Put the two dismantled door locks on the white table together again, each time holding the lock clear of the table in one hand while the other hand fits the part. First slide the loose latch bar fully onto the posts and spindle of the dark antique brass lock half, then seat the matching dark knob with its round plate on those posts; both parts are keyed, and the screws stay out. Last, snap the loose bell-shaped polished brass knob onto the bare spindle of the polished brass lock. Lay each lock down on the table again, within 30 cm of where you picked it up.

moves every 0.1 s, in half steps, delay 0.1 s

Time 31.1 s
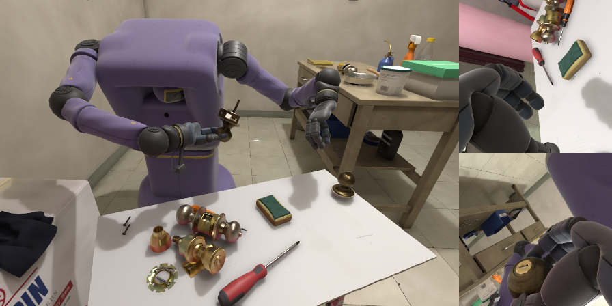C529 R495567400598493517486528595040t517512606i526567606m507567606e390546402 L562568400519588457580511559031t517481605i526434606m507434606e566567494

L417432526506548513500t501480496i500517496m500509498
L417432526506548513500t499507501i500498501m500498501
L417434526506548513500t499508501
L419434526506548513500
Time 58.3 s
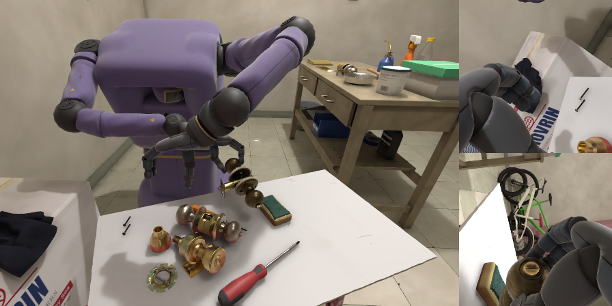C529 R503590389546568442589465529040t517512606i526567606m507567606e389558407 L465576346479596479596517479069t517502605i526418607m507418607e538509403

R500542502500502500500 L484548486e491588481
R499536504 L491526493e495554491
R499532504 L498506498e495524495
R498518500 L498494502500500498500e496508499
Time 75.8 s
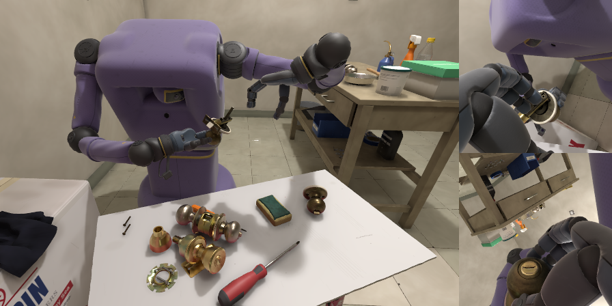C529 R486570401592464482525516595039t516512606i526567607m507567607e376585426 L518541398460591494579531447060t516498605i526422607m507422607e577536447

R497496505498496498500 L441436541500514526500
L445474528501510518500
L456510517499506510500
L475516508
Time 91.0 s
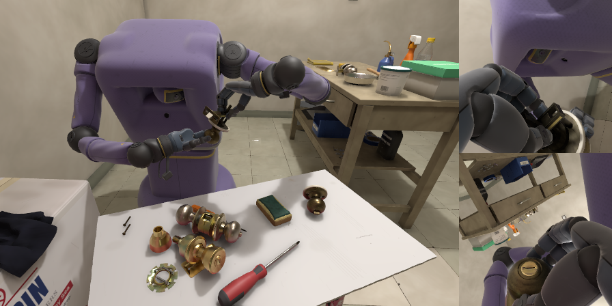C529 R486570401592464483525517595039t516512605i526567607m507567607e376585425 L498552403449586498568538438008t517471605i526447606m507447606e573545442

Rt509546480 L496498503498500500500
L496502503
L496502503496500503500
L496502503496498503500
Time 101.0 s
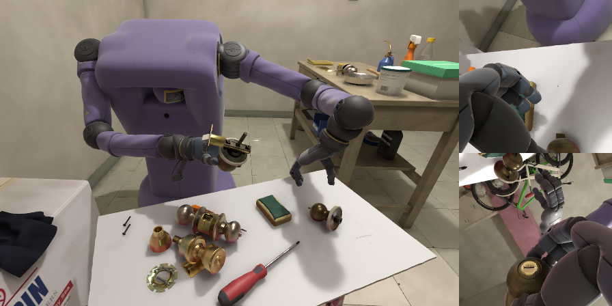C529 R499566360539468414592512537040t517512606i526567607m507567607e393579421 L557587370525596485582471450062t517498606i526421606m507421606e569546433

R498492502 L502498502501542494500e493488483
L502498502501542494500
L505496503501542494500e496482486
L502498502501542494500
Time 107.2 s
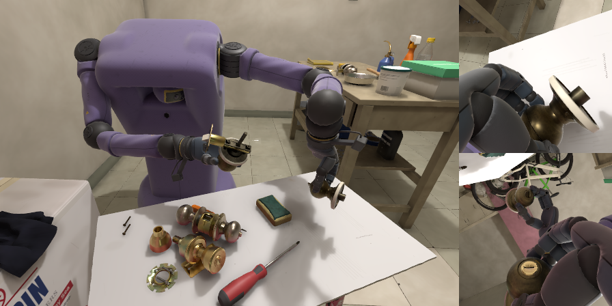C529 R499566360539468414592512537040t517512606i526567607m507567607e393579422 L554581358474592473447462424040t517487606i526432607m507432607e566534425

L472446486509470537500e479466469
L474448486511468537500e478472471
R499494504 L474448486510468539500e480472471
Re504504501 L472450486510470539500
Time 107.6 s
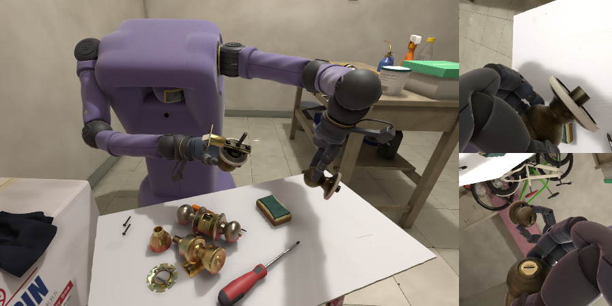C529 R499566360539468414592512537040t517512606i526567607m507567607e392578420 L548570354455585471478459412040t517487606i526432607m507432607e562527420

L472448486509470537500
L472448488509468537500
L472450488509468537500
L470450488509470537500
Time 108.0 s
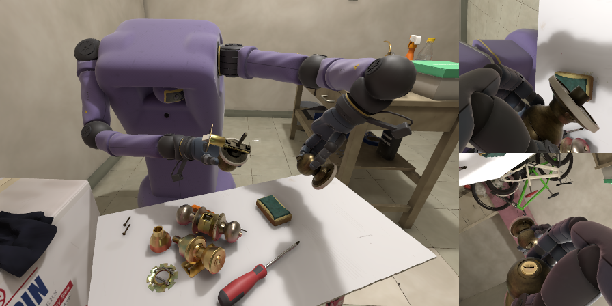C529 R499566360539468414592512537040t517512606i526567607m507567607e392578420 L542559351440572464512464407040t517487606i526432607m507432607e560525416

L470450488509470537500
L472450488509470537500
L470450488511468537500
L468450488509468537500
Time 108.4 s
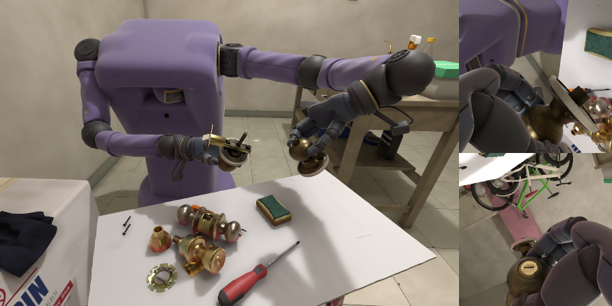C529 R499566360539468414592512537040t517512606i526567607m507567607e392578420 L536549347431556454541479411040t517487606i526432607m507432607e559527416

L470450490509470537500
L470450488510470539500
L468450488510468539500
L468450488509468537500
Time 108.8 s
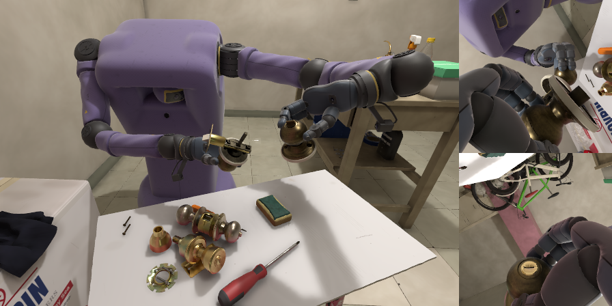C529 R499566360539468414592512537040t517512606i526567607m507567607e392578420 L529538343430541442564501423040t517487606i526432607m507432607e563530421

L470450488509470537500
L468448488509470537500
L468448488509468537500
L468450490509468537500
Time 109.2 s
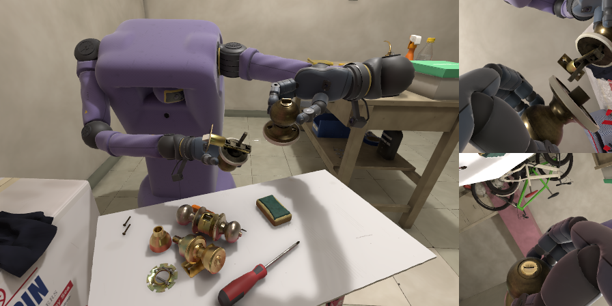C529 R499566360539468414592512537040t517512606i526567607m507567607e392578420 L522526339437525427577530444040t517487606i526432607m507432607e568533428

L469458492509470535500
L468484501506478527500
L471510512502488516500
L484514512501494508500
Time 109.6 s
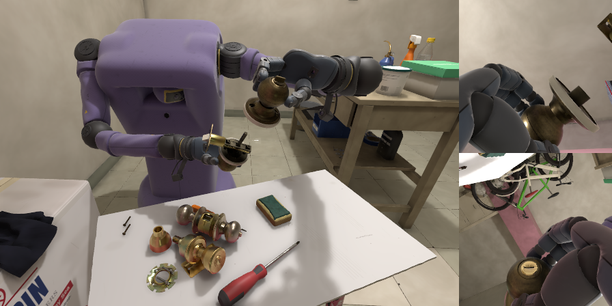C529 R499566360539468414592512537040t517512606i526567607m507567607e392578420 L516523338446518418578548459040t517487606i526432607m507432607e571537434

hold
hold
hold
L497508507500504500500
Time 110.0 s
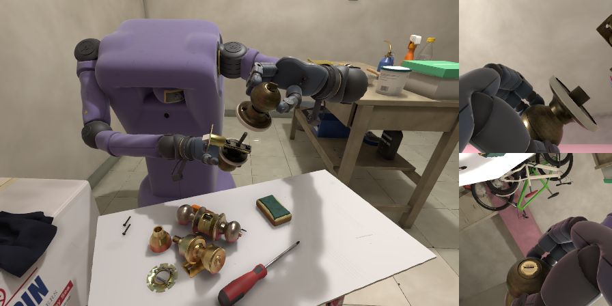C529 R499566360539468414592512537040t517512606i526567607m507567607e392578420 L515524339446517417577549460040t517487606i526432607m507432607e572537435

L497518510502506500500
L496524511
L494520513
L493510509
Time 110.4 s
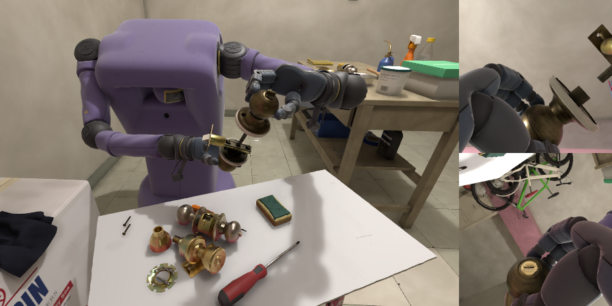C529 R499566360539468414592512537040t517512606i526567607m507567607e392578420 L515529341444518419576550459040t517487606i526432607m507432607e572539436

hold
hold
hold
L498498502504500499500
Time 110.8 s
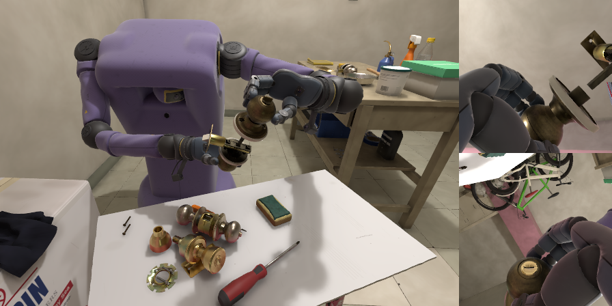C529 R499566360539468414592512537040t517512606i526567607m507567607e392578420 L514530341444518419576550459040t517487606i526432607m507432607e572539436

L498500502508500499500
L497502505
L493506507
L493508509
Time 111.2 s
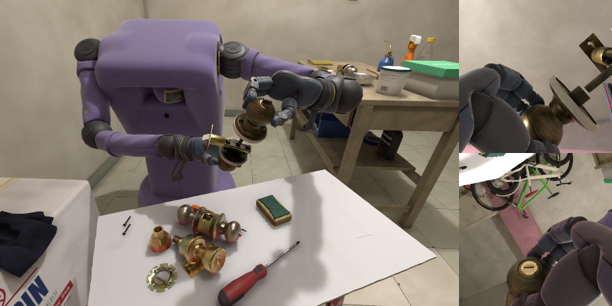C529 R499566360539468414592512537040t517512606i526567607m507567607e392578420 L514531342444521420576551460040t517487606i526432607m507432607e572539437

L493508509
L495504509
hold
hold
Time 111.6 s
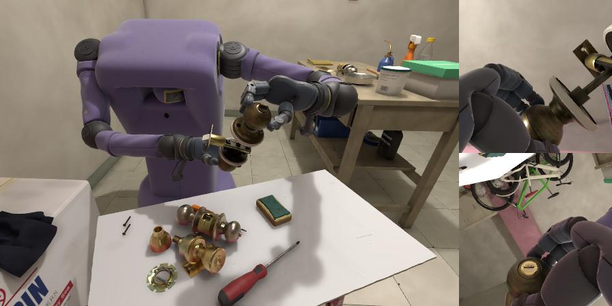C529 R499566360539468414592512537040t517512606i526567607m507567607e392578420 L513533343444521420576551460040t517487606i526432607m507432607e573539438

hold
L496496503500500498500
L494498503501500496500
L493502505
L493508509
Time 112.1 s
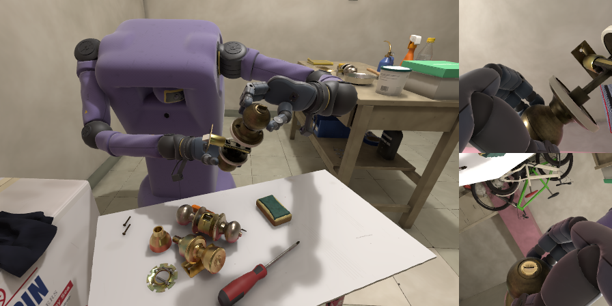C529 R499566360539468414592512537040t517512606i526567607m507567607e392578420 L512534343445523420577550461040t517487606i526432607m507432607e573539438

L494512511
L494512511
L492512511
L492510511
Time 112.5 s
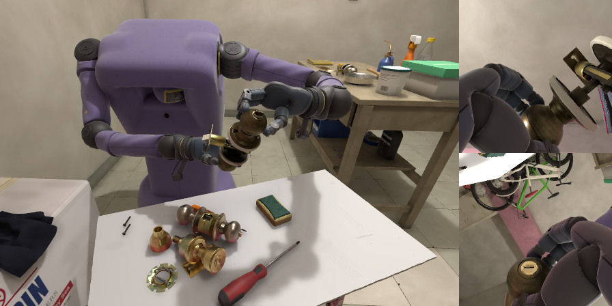C529 R499566360539468414592512537040t517512606i526567607m507567607e392578420 L511538345445523420577550461040t517487606i526432607m507432607e573540440

L495504507
hold
hold
L495504507
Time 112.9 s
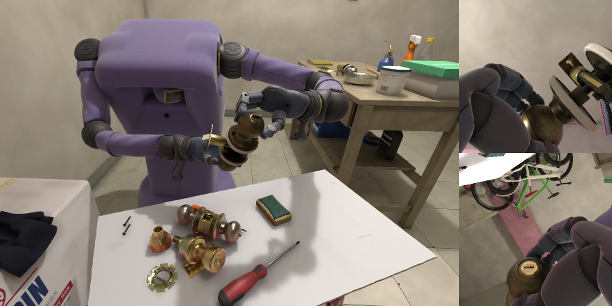C529 R499566360539468414592512537040t517512606i526567607m507567607e392578420 L511538345445523420577550461040t517487606i526432607m507432607e574540440

L494510511
L492514511
L492512511
L493510509
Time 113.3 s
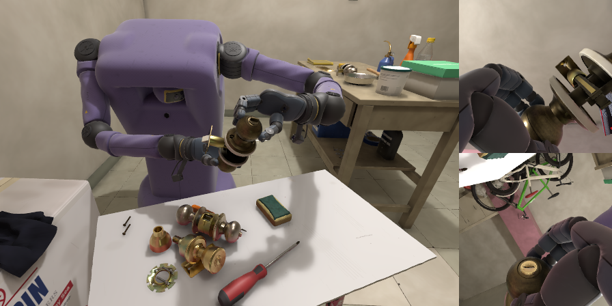C529 R498567360539468413592512537040t518512606i526567606m507567606e392578421 L510541347445522419577550461040t516487605i526432607m507432607e574541441

hold
hold
R501490510508500499500t505546480 L495516507510502497500
R503498520518500497500 L495528509520502495500
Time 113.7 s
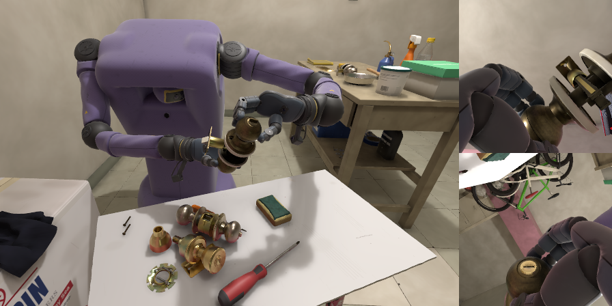C529 R499568361539471413592511537040t518512606i526567607m507567606e391577419 L510542347445524420578551462040t516487605i526432607m507432607e574541441

R503502524521502495500e490468473 L497534508525502494500
R506504525523502495500e494468475 L497536508527502494500
R503504524526502496500e497478482 L497536508528502496500
R503506522526502496500e501488492 L497540508527502494500
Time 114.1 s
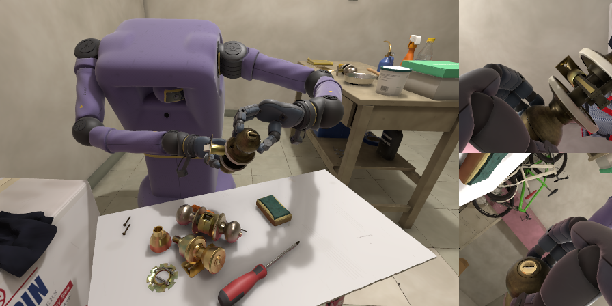C529 R500572367537486408593502538040t518512606i526567606m507567606e389572415 L510549348445540426579555472040t516487605i526432607m507432607e574539441

R503506522524502497500e503492495 L496538511527502494500
R503504522524502497500 L496538511527502494500
R503506520526502496500 L497540510527504494500
R503506520526502496500 L496540513528504496500
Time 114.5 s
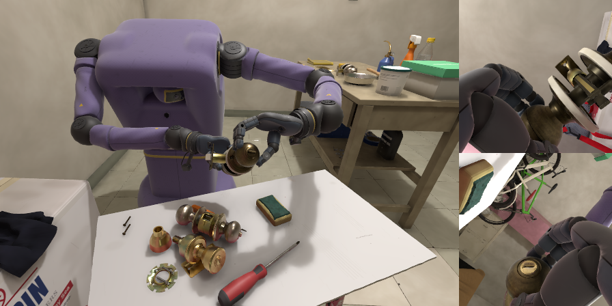C529 R501576373536503407593492536040t518512606i526567607m507567606e389571415 L511557349446555436580557482040t516487605i526432607m507432607e574539440

R503506520524500497500 L496540513528502496500
R503506518523502495500t504546480 L496538513525504494500t507454480
R503506518525502494500 L498538514525504494500
R503506518526502496500 L498540514527502494500
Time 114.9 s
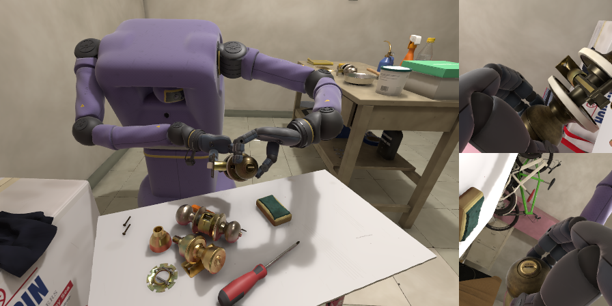C529 R502579378536520409593482533040t517512606i526567606m507567606e390572415 L511566351447568448581558492040t517487606i526432607m507432607e573539438

R502506516524502497500 L496540515528502496500
R502508516524500497500 L496540515528504496500
R504508516526500496500 L496540517528504496500
R504508514526502496500 L496540517525504494500
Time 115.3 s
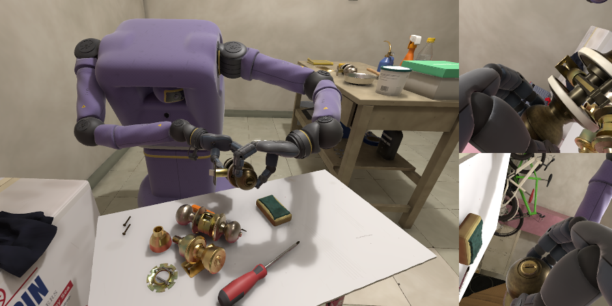C529 R503583383537539415592473528040t517512606i526567607m507567606e391573416 L511576353449579465583555504040t517487606i526432607m507432607e572540436

R502508514524502497500 L497540519525504494500
R502510514524502497500 L497540519528502496500
R502512514524500497500 L499542518528502496500
R502516512524500497500 L499546518526502496500
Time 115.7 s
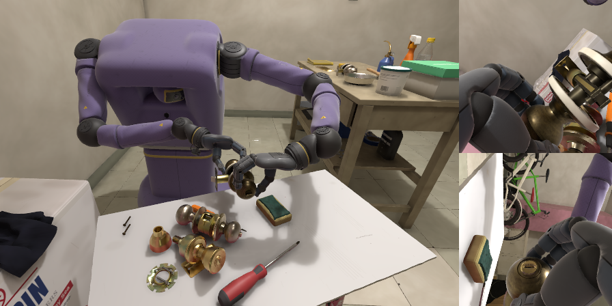C529 R504587387537551422592467522040t517512606i526567607m507567606e392574417 L512584356451585479584552513040t517487606i526432607m507432607e570541434

R501530508520500497500e501506504 L496554517522502497500
R501542506514500498500e501512510 L496558515516502498500
R498546502508500499500 L496556511510502499500
R498542498 L495546509504502499500
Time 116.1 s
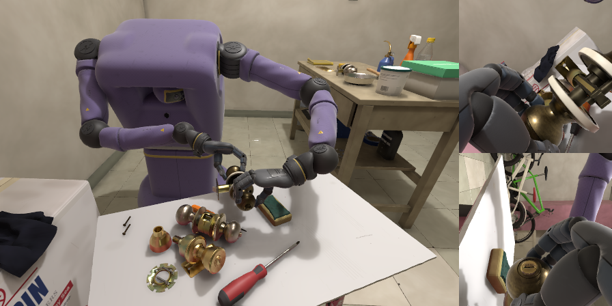C529 R504597389538560429591463517040t517512606i526567607m507567606e392577420 L512598358452587490585549519040t517487606i526432607m507432607e568545431

R497526496 L495524507
Rt503546481
hold
L495498505
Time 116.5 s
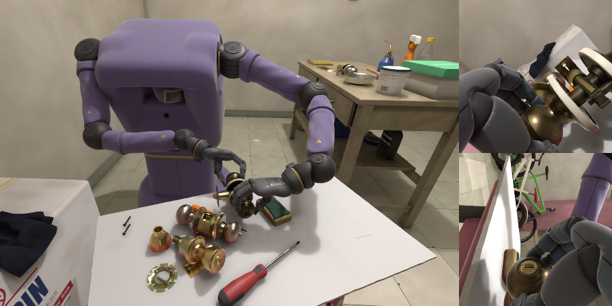C529 R504599389538560429591463517040t517512606i526567607m507567606e392579422 L512600358452587490585549518040t517487606i526432607m507432607e567547430

hold
R499498496
R499506496 L495506507
R499512496498500498500 L495514507502502498500
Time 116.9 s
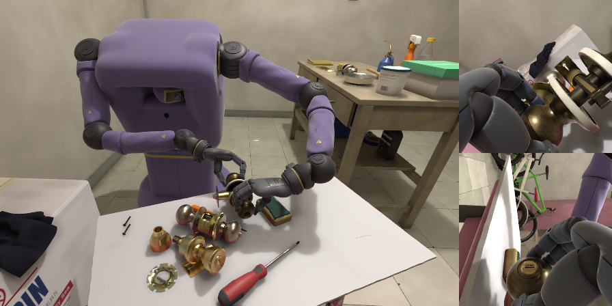C529 R504600389538560429591463517040t516512606i526567607m507567606e392580422 L512601358453587490585549518040t517488606i526432607m507432607e566547430

R499514496 L495516507
R499512496500500498500 L495512507502502498500
R499508494500498498500 L495508507
R497504494 L495506509
